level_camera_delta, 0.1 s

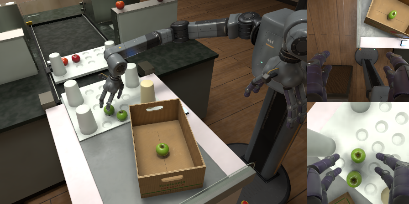R -279 861 1025, -29 95 8, 36 3 93, 100, tips 23 -59 176, 22 59 176, -22 59 176, -22 -59 176. L 372 534 588, 0 100 0, -48 0 88, 151, tips 22 88 176, 22 -88 176, -22 -88 176, -22 88 176. Camera 958, -3 65 76, 100 4 0

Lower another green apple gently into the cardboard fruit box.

R496512501500500500489t500508500i500492500m500493500r500508500 L500500500
